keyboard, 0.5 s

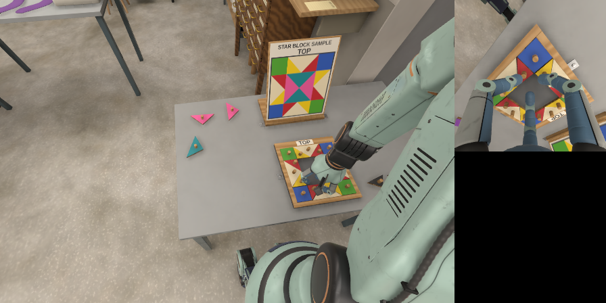R 297 645 256, 0 100 0, -43 0 90, 31, tips 0 -24 146, 20 12 146, -20 11 146. Base. Head -8 60. Camera 722, 0 87 50, 100 0 0

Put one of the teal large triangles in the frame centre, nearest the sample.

> a106 r7 w44 q16
